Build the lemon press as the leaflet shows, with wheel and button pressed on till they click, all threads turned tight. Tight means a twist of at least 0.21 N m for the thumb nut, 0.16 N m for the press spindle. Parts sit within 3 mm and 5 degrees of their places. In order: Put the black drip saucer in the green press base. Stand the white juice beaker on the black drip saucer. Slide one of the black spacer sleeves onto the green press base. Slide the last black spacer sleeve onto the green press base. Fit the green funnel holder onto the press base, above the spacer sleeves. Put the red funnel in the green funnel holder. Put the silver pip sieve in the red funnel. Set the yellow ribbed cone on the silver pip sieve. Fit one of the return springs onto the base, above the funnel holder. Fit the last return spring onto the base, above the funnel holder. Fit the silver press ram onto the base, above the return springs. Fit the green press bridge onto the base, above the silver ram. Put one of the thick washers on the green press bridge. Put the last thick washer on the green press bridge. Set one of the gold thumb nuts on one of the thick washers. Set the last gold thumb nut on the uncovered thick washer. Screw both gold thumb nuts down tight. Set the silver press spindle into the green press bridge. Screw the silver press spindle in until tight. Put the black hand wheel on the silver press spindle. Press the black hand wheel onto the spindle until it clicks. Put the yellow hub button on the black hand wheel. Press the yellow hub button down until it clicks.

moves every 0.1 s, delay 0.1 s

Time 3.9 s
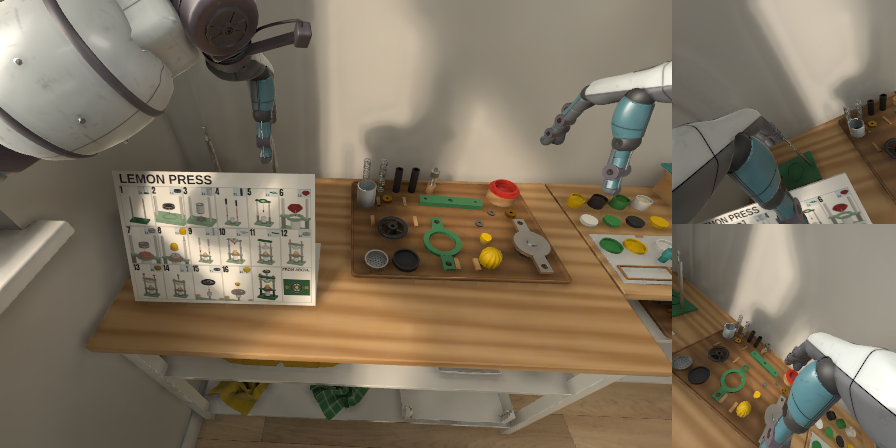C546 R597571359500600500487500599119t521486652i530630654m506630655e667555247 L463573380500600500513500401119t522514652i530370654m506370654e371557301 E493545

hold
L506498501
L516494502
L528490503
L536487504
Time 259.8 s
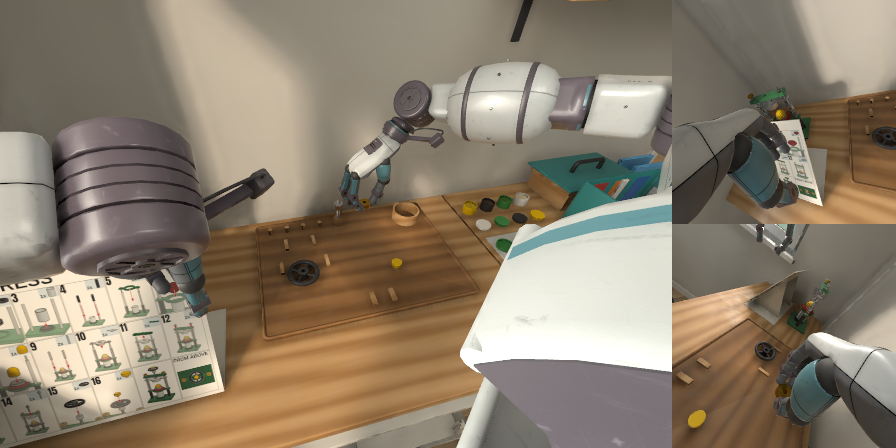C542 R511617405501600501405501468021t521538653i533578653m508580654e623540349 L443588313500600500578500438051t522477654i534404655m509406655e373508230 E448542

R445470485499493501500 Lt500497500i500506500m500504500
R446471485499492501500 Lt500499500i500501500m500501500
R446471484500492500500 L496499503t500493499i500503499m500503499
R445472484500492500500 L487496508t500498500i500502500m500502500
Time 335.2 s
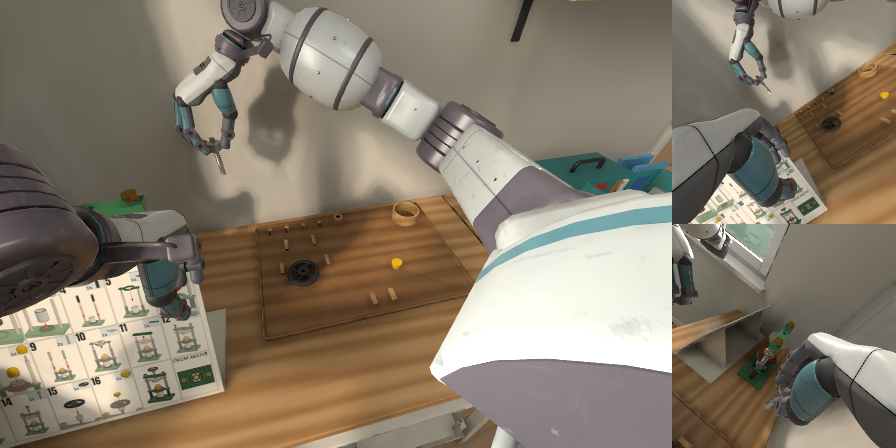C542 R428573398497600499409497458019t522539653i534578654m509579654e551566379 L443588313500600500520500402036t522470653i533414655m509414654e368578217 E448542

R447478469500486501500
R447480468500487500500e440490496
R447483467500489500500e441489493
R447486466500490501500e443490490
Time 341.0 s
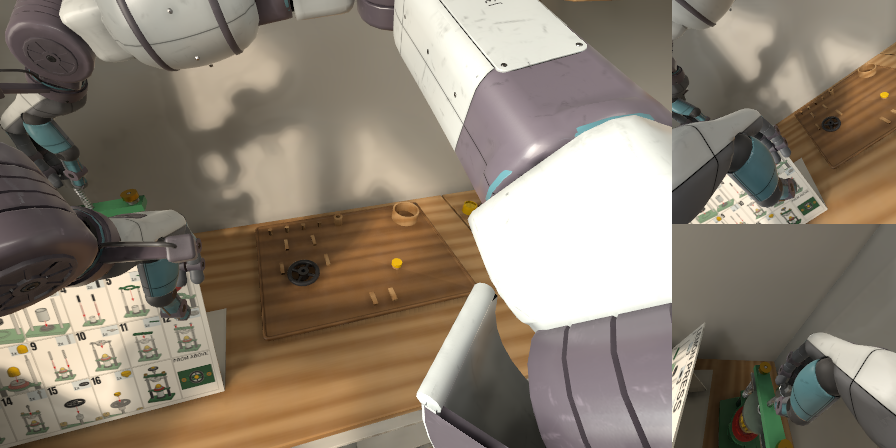C542 R376574366497600498408498540018t520539653i533576654m509579654e515503373 L443588313500600500520500402036t522470653i533414655m509414654e367578217 E448542

R498500497499539499500t504521494e473485487
R498500497499544498500
R498500497499550498500e454481476
R498500497499553498500
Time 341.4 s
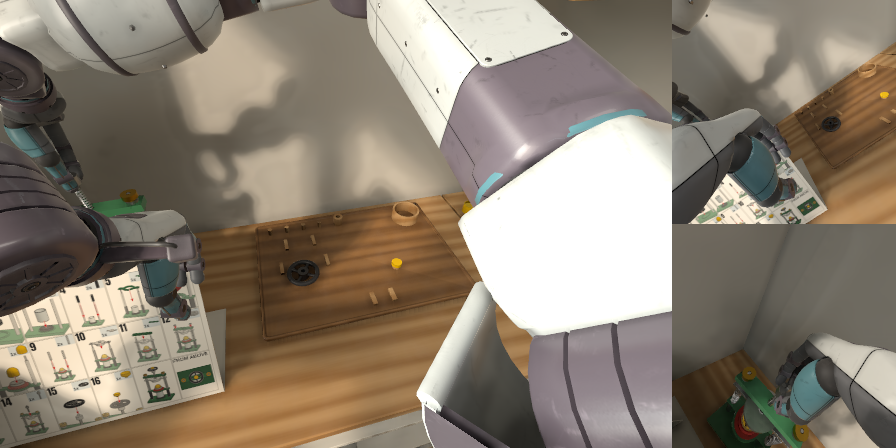C542 R375574366496600497449501586018t521539653i533577654m509579654e505499368 L443588313500600500520500402036t522470653i533414655m509414654e367577217 E448542

R498500497499554497500e446492471
R498500498499555497500
R498500498499555497500e446507471
R498501498499555497500t501511497i499495498m500494498
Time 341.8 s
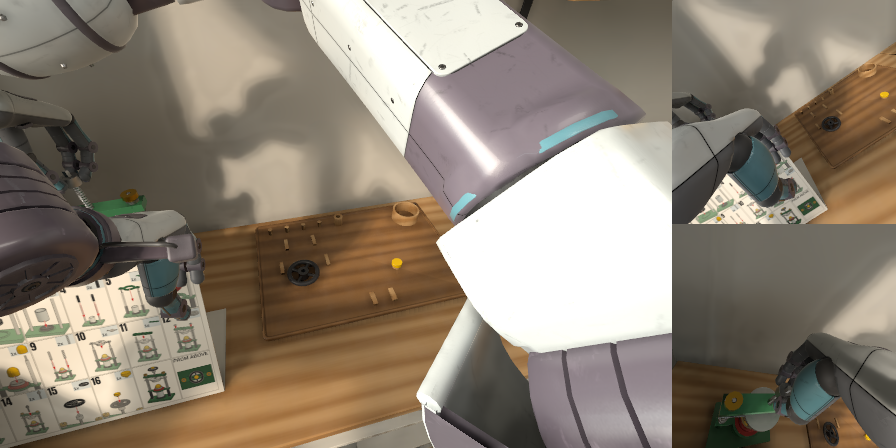C542 R375574366495600498527503596018t521539653i533577654m509579654e484495357 L443588313500600500520500402036t522470653i533414655m509414654e367577217 E448542

R499501498498555498500t500501500i500500501m500500501e453519475
R499501497499530498500t500499500i500501500m500501500
R499501497500487499500
R500500497501456501500i500500499m500500499e531485517
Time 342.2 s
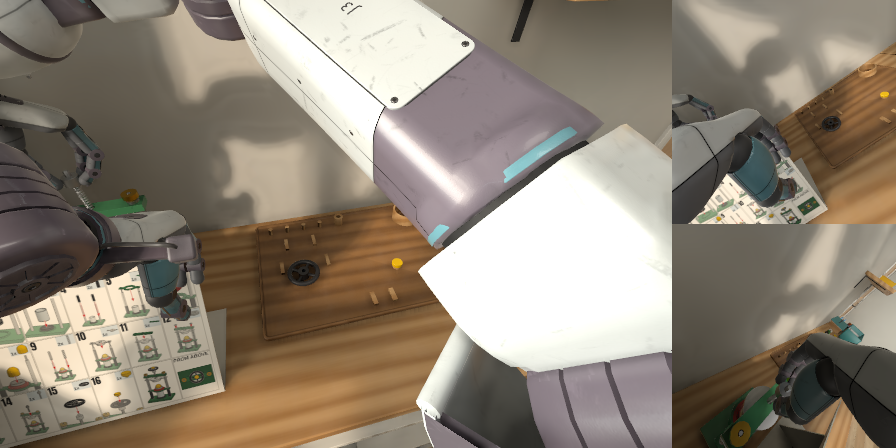C542 R375575366497600498573503568022t521538653i534579655m509581654e468501348 L444588313500600500520500402036t522470653i533414655m509414654e368577217 E448542

R501499497501446502500t500499500
R501498498501445502500t500495500i499503500m500504500e548488525
R500499499501445502500t500494500i499504500m500505500
R499499499501445502500m500505501e552503528
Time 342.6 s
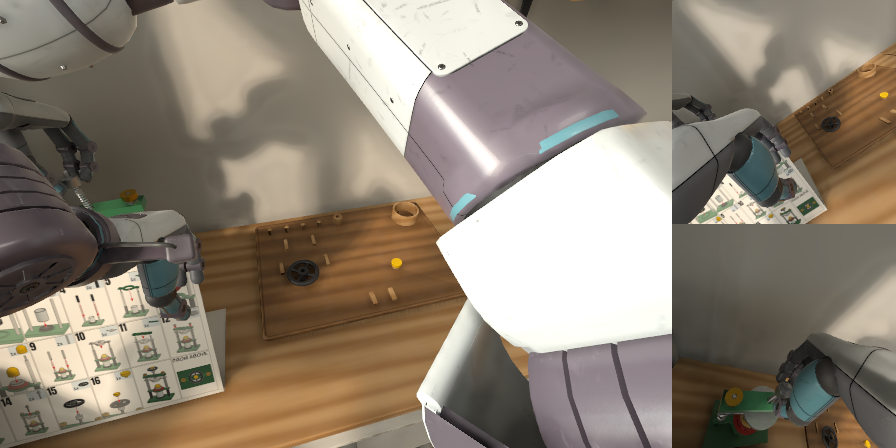C542 R375575365498600498503502600028t521535653i533582655m509583654e483495357 L443588313500600500520500402036t522470653i533414655m509414654e367577217 E448542

R500499500501446503500m500502500
R502498500501449503500m500499500e550516526
R503500501500454503500i500499500m500498500
R501498502500457503500m500498500e534519517
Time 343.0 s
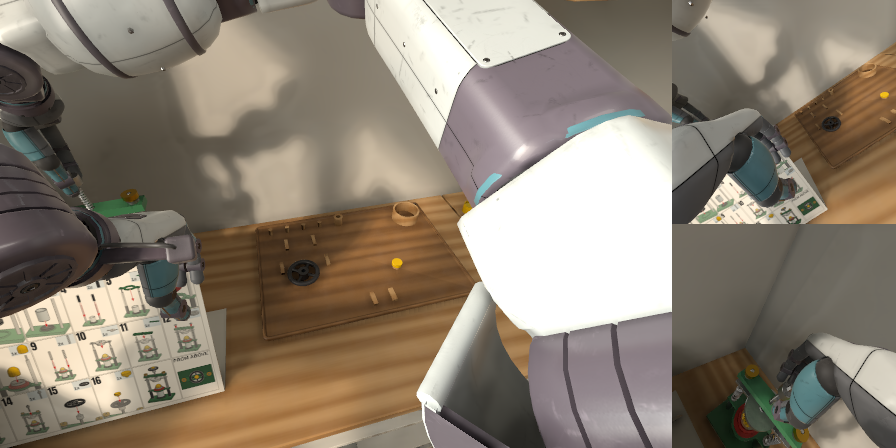C542 R375575365498600499431499572033t521532653i533585655m509586654e504499368 L443588313500600500520500402036t522470653i533414655m509414654e367578217 E448542

R500500502500462502500
R499499501500466502500
R500499502499468502500
R500499502499468501500
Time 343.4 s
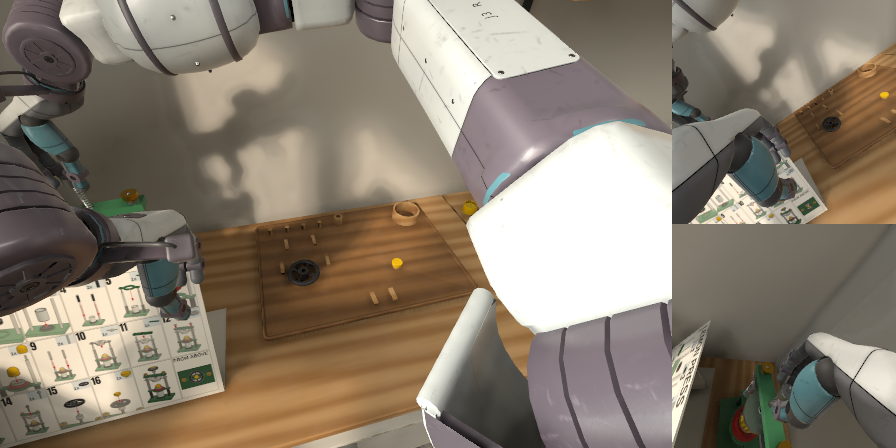C542 R376575365497600500403497524032t521532653i533584655m509584654e515507374 L443588313500600500520500402036t522470653i533414655m509414654e367577217 E448542

R500499502500468501500e500543511
R499500501500468501500e492553509
R500502502500466501500e486557506
R499500502500463501500e475555500
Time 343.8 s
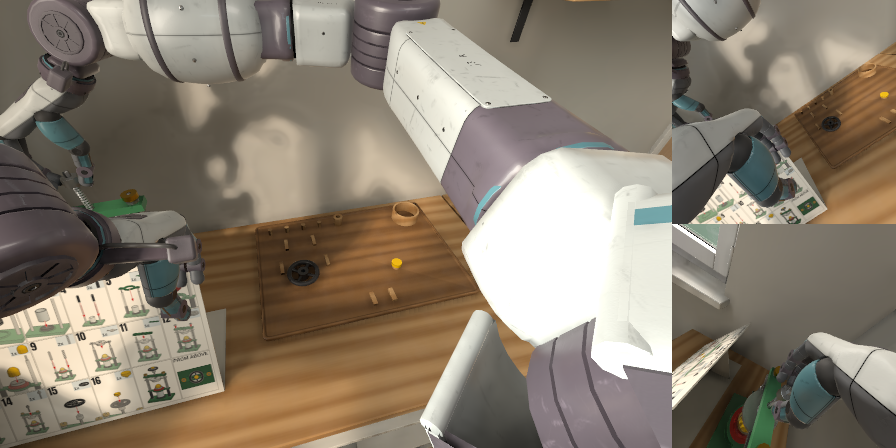C542 R375575365496600500403496476032t521532653i533584655m509584654e515524378 L443588313500600500520500402036t522470653i533414655m509414654e367578217 E448542

R500503502500460500500e463553494
R499498502500456500500e451545485
R500502501501451499500
R499502500501448499500t500503500i501496500m500497500
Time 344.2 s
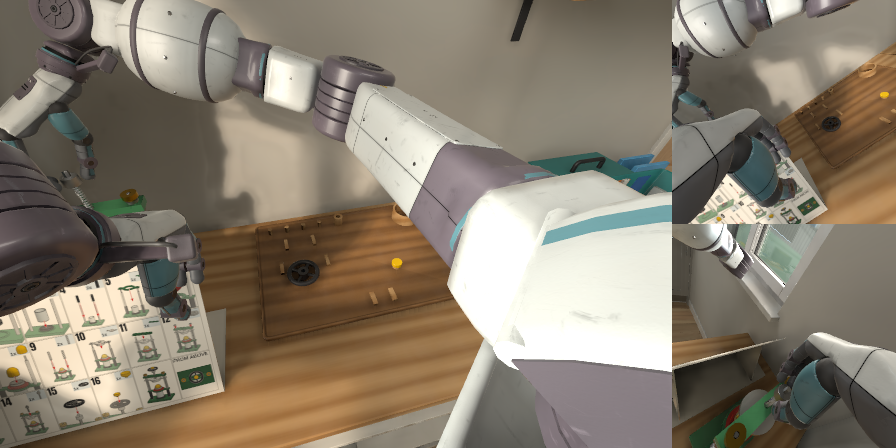C542 R376575366495600499436496423032t521532653i533584655m509584654e501546376 L443588313500600500520500402036t522470653i533414655m509414654e367578217 E448542

R499501500502447499500t500505500i501495500m500495500
R499500499502458499500i500494500
R500499498501479499500t500504500i500494500m500495500
Rt500499500i500497500m500495500
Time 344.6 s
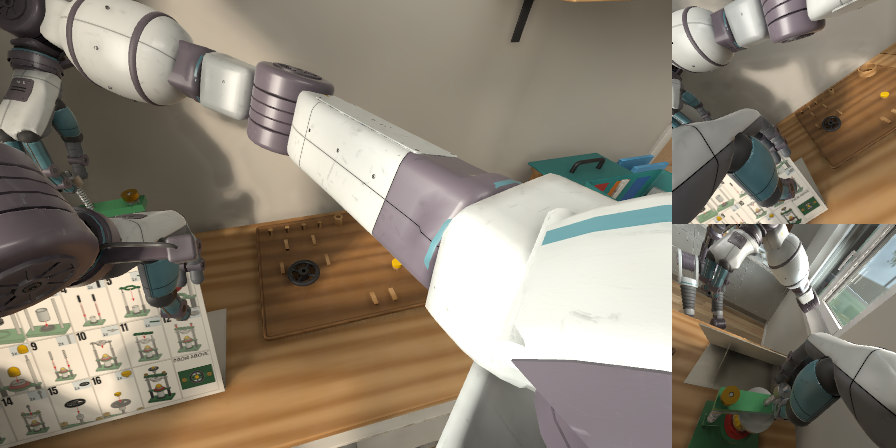C542 R376575367495600498497498400024t522535653i534578655m509580654e478546365 L443588313500600500520500402036t522470653i533414655m509414654e368577217 E448542

Ri500500499m500495500
Rm500495500
Rt501507498i499496499m500498499
R500500500500504499500t501517496i499491498m499495497
